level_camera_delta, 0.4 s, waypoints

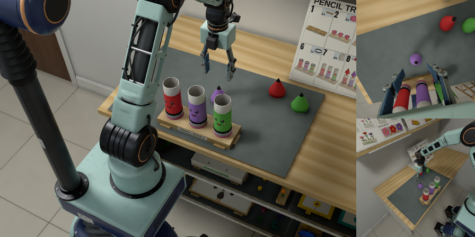R 50 1042 1134, -1 100 -1, 87 1 -49, 74. Base. Camera 1189, -6 74 67, 100 8 0

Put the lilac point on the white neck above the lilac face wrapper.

R501616500501500499500
